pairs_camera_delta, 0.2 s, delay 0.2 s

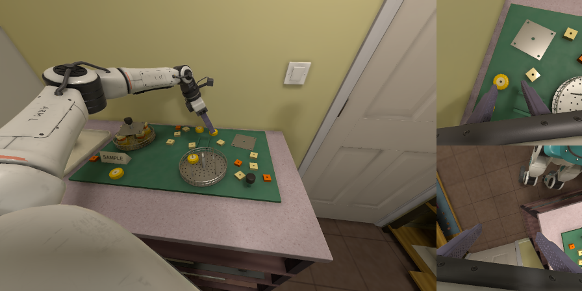R 428 108 137, 0 78 63, -85 -33 41, 128. L -39 -90 702, 35 62 70, 32 62 -71, 56. Base. Head 32 39. Camera 432, 0 -78 -63

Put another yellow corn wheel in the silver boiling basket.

R: position x=+0 y=+0 z=+0 | L: position x=+11 y=-12 z=+29 rotation rx=-0.5 ry=-5.0 rz=-9.4 | base forward=+0 left=+0 turn_left=+0.0
